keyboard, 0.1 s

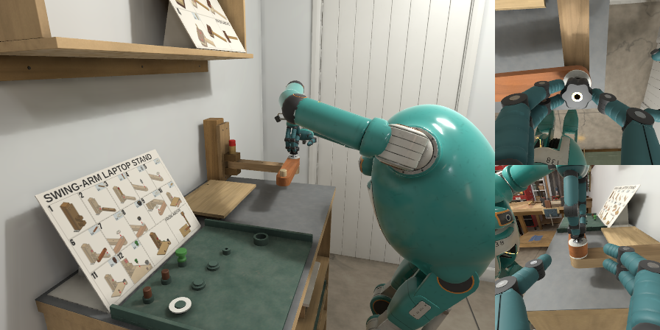R 223 329 1407, -34 17 -92, -94 0 35, 70, tips 0 -44 145, 12 42 147, -12 43 147. L 183 320 1300, -1 100 0, 45 1 89, 34, tips 0 25 145, 12 -25 146, -12 -25 147. Base. Camera 510, -1 29 96, 100 3 0

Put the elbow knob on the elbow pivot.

L> f1 x14
